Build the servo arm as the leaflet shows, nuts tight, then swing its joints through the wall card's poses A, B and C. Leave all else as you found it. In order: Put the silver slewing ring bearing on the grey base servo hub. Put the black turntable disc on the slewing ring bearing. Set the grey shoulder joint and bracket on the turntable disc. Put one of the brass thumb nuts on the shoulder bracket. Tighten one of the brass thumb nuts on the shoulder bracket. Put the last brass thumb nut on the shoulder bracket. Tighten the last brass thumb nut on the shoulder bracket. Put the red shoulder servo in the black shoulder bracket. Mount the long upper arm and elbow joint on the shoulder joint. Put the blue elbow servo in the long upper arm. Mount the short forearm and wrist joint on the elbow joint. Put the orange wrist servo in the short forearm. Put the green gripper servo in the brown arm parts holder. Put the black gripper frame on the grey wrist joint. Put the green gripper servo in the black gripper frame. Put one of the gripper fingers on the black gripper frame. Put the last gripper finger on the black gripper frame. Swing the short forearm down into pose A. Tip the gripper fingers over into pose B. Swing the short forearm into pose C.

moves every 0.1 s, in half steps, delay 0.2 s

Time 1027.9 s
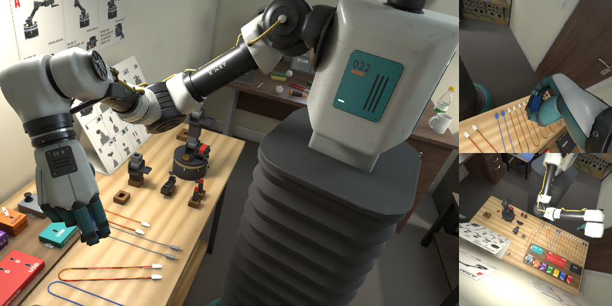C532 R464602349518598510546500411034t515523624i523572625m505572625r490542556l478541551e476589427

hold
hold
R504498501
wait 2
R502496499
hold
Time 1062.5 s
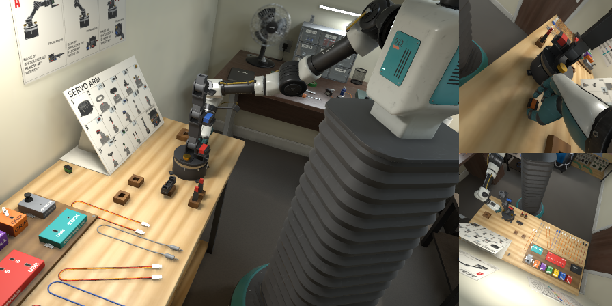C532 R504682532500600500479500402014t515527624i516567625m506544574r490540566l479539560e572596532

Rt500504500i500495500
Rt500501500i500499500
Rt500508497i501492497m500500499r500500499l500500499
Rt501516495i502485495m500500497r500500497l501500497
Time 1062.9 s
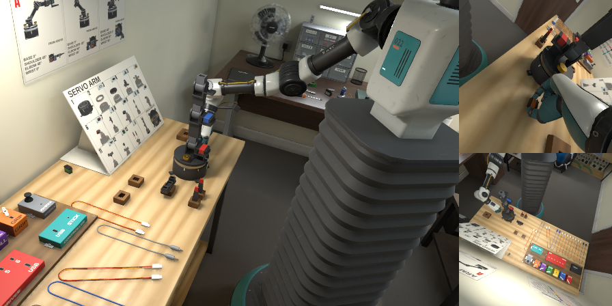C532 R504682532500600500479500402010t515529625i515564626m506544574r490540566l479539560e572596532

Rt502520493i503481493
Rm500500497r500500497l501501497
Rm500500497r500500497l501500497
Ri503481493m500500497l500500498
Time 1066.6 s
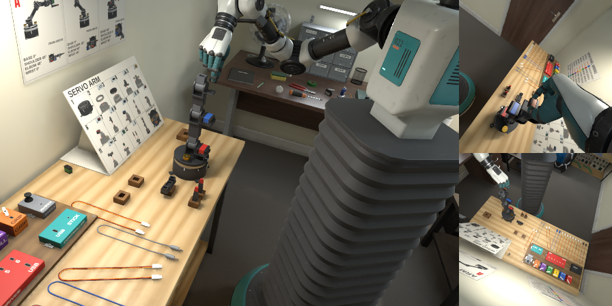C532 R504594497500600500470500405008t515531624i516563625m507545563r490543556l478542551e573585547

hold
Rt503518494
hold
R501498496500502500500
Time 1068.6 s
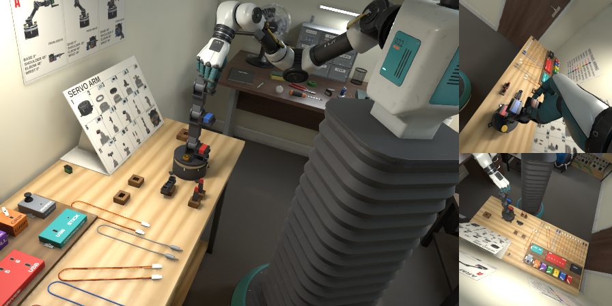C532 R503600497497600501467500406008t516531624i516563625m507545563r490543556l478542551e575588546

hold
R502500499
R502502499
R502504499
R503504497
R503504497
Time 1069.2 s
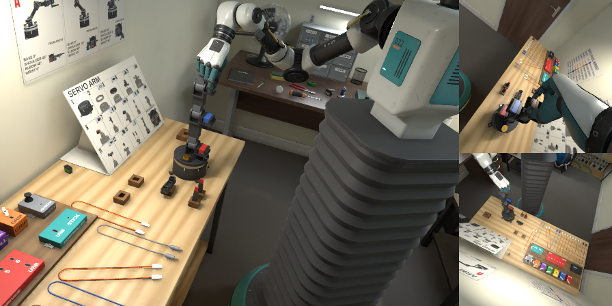C532 R503601497497600501467500406008t516531624i516563625m507545563r490543556l478542551e576589546

R503506497
R502508499
R502508499
hold
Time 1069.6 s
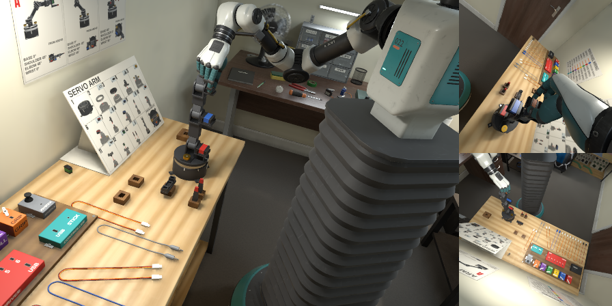C532 R503601497496600501467500406008t516531624i516563625m507545563r490543556l478542551e576589546

hold
R502500499
R502490499
R500484498500500500500
R500482498
R503484497
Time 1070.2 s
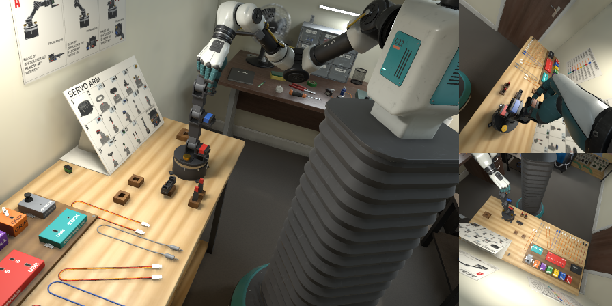C532 R503600497497600501467500406008t516530624i516563625m507545563r490543556l478542551e575588546

R503490497
hold
hold
hold
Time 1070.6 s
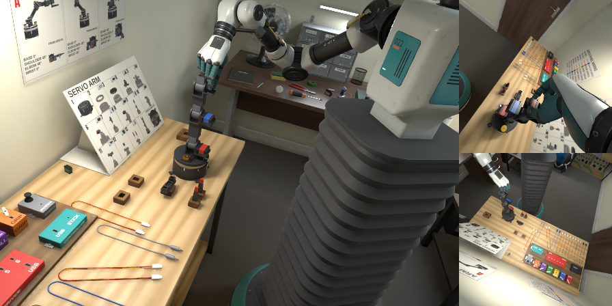C532 R503598497496600501467500406008t516530624i516563625m507545563r490543556l478542551e575587547

hold
R500498498
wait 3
R500498498500498502500
R502498499497494505500
R502500500494490507500
R503500503492488508500
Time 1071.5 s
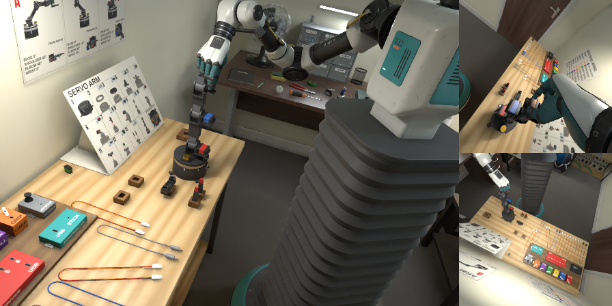C532 R503598497494600500470498405008t516530624i516563625m507545563r490543556l478542551e575587548

R503502503492488508500
R504502501494492507500
R502504499
R501506496
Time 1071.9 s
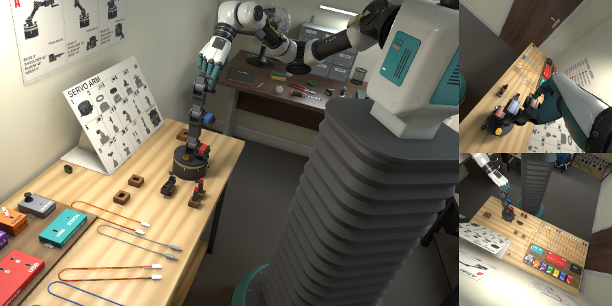C532 R504599498490599495476492403008t516530624i516563625m507545563r490543556l478542551e578583554

hold
R501502496
R500496498
hold
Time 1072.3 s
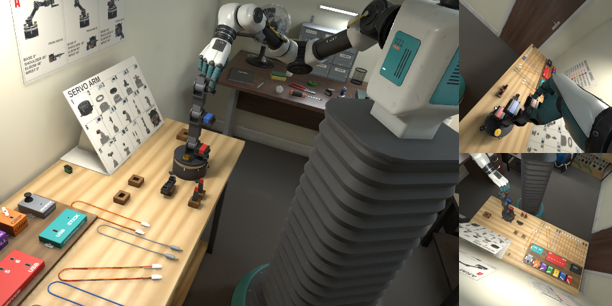C532 R503600497489599495476492403008t516530624i516563625m507545563r490543556l478542551e579583553

R500498498
hold
hold
hold
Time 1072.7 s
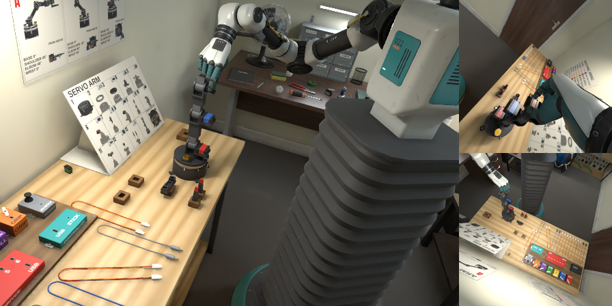C532 R503600497489599495476492403008t516530624i516563625m507545563r490543556l478542551e579583554

R501490496
R501484496
R500486498
R500492498
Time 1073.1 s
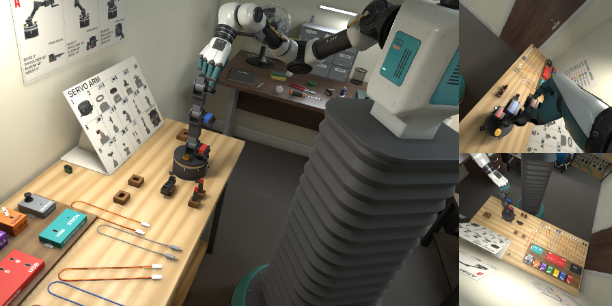C532 R503599497490599495476492403008t516530624i516563625m507545563r490543556l478542551e578583554

hold
hold
R501498496500502498500
R501502496501504496500
R501506494501504496500
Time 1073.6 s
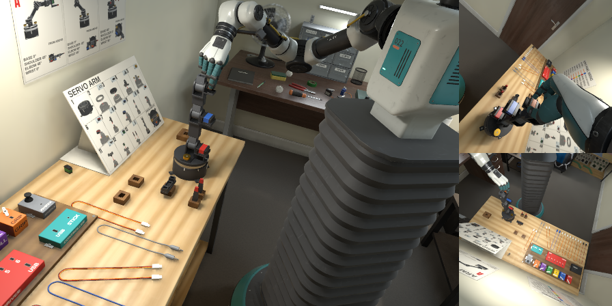C532 R503598497490599495476492403008t516530624i516563625m507545563r490543556l478542551e578582554

R501508496t501519494
R500506498
hold
hold
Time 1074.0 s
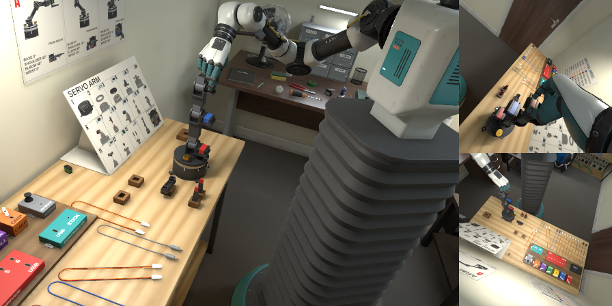C532 R503600497492600495474493404008t516530624i516563625m507545563r490543556l478542551e578584552

hold
R501500496
R503502497
R503504497
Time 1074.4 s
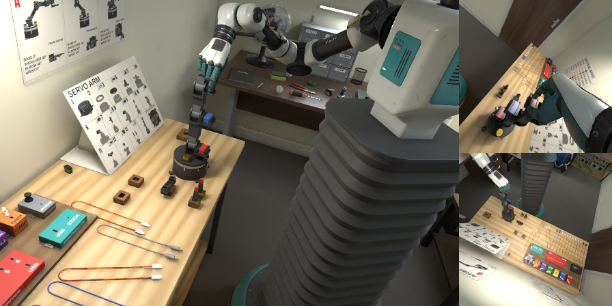C532 R503600497492600495474493404008t516531624i516563625m507545563r490543556l478542551e578584552

R502506499
R500506498
R500508498
R500510498500500498500
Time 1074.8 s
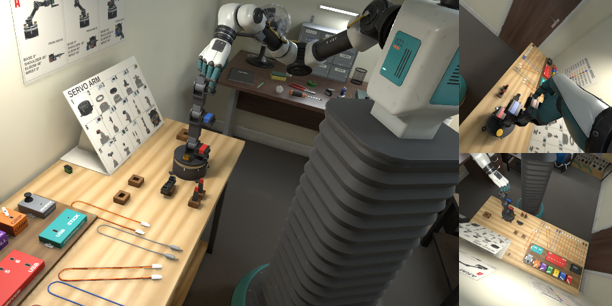C532 R504601497491599495474493404008t515531624i516563625m507545563r490543556l478542551e579584552

hold
R500510498
hold
hold
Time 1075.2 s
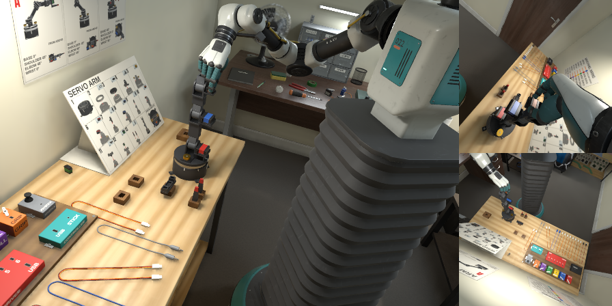C532 R504601497491600495474493404008t515531624i516563625m507545563r490543556l478542551e578585552

R500502498
R500496498500500500500t502513496i502485495
R501496496t501505499i501495499
Rt500499500i500501500
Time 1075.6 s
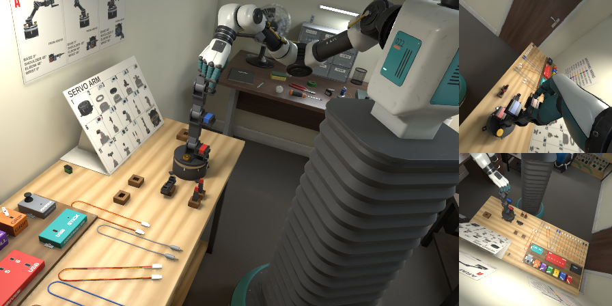C532 R504601497492600495474493404008t515531624i516563625m507545563r490543556l478542551e578584552

Rt500497500i500503500
Rt500495500i500505500
Rt500492500i500507500m500499505r500498504l500499504
Ri499506500m500499506r500499504l500499503
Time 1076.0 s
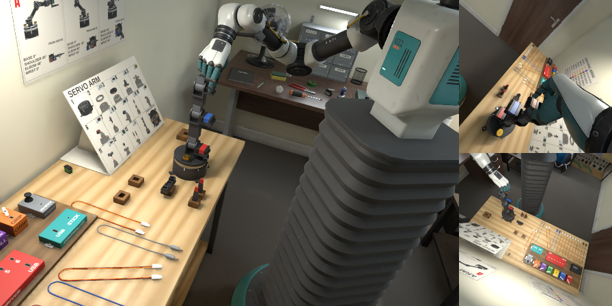C532 R504601497492600495474493404013t515527624i516567625m507545563r490543556l478542551e578584552

Rt500496500i499503500m500500506r500498507l501498506
Rm500500506l500500503
Rm500500505r500500503l500500503
Rm500499504r500500502l500500502
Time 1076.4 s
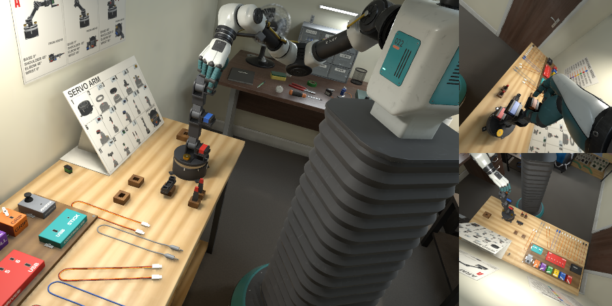C532 R504601497492600495474493404022t515521624i515572625m507544570r490541563l478540556e579584552

Rr500500502
hold
Rr500500502l500500501
R500492498
R500484498
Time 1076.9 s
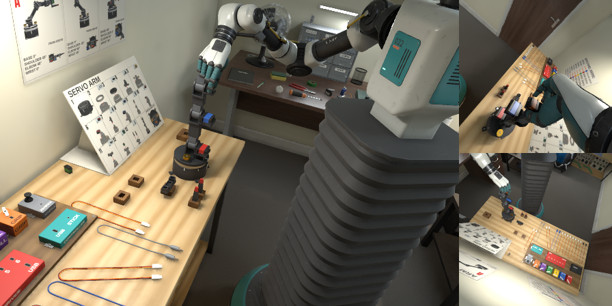C532 R504601497491600495474493404022t515521624i515572625m507543574r490541565l478540559e579584552

R499478496l501499501
R499476496
R499482496
R500490498
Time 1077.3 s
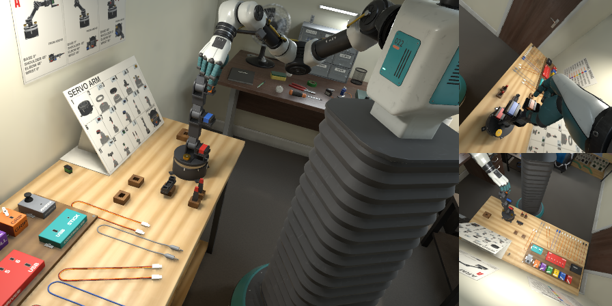C532 R503597497491600495474493404022t515521624i515572625m507543574r490541566l479539560e577583552

hold
hold
Rt500504500i500495500
hold
Ri500495500
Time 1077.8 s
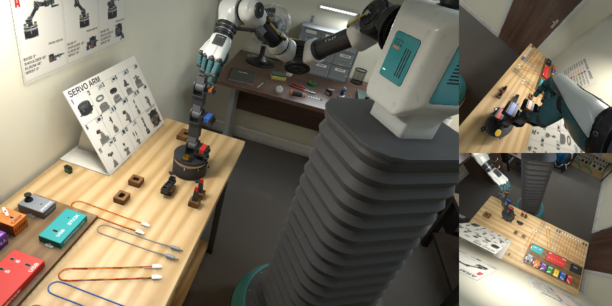C532 R503596497491600495474493404022t515521624i515572625m507543574r490541566l479539560e577583552

Rt500503501i500495500
Ri500495500
Rt500504500i500495500
Rt500506500i500495500
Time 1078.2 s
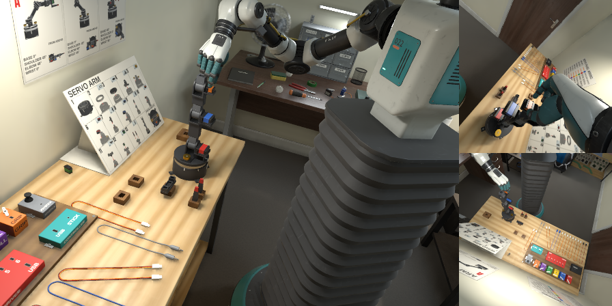C532 R503596497491600495474493404013t515526625i515565625m507543574r490541566l479539560e577583552

Ri500495500
Rt500505500i501495500
Rt500505500i501496500
Rt500505500
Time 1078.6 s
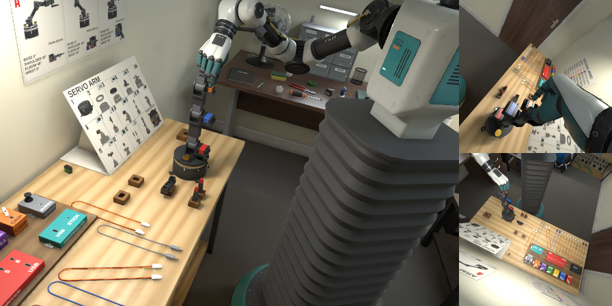C532 R503596497491600495474493404005t515531625i516559626m507543574r490541566l479539560e577583552

Rt500502499i500498499
Rt501507498i501492498m500500499r500500498l500500499
Rt500503499i500497499m499500500r500500499
Rt500507498i501494498m500500499r500500498l500501498
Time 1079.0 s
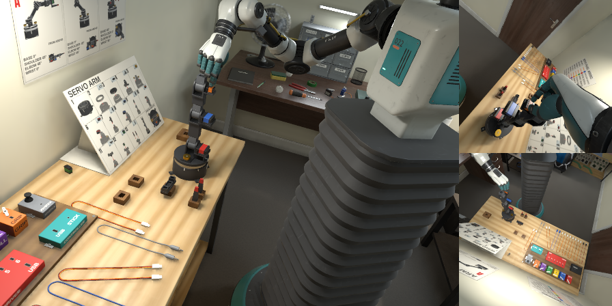C532 R503596497491600495474493404000t515536624i516555625m507543574r490541566l479539560e577583552

Rt501511496i502491496m500500497r500500497l501500497
Rt501510497l501500497
Rt501508497i501493497m500500497r500500497l501500498
Rt501507498m500500497r500500497l500500498
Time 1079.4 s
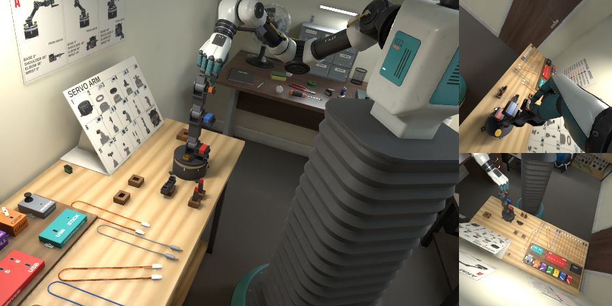C532 R503596497491600495474493404000t516541623i518551624m506543571r490540563l479539557e577583552

Rt500497502i499505502m500500504r500500502l500500503
R500500498m500500502r500500505
R500504498i499504501m500500502l500500503
R501508496t500499500m500501502l500500502
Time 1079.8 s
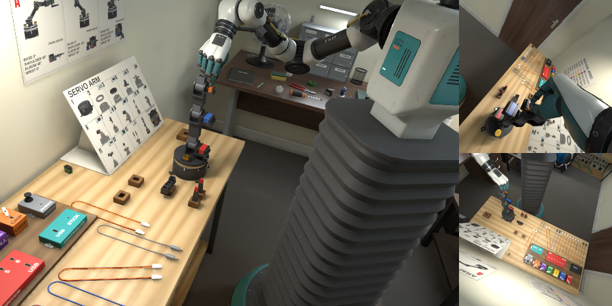C532 R503597497491600495474493404000t515539624i517555625m506543572r491540564l479539558e577583552

R501508496
R500510498
R500508498
R500512498
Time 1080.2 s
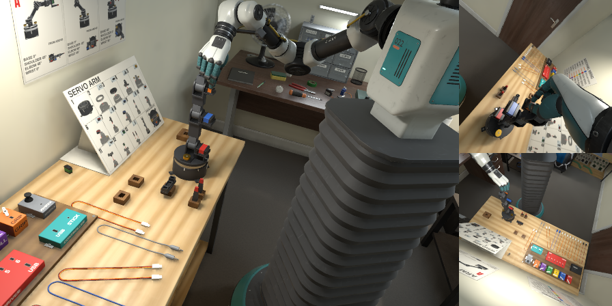C532 R503598497491600495474493404000t515538624i516556625m506544574r490540566l479539560e577584552

R500514498
R499498498t500498500
Rt500498501i500499500
Rt500498501
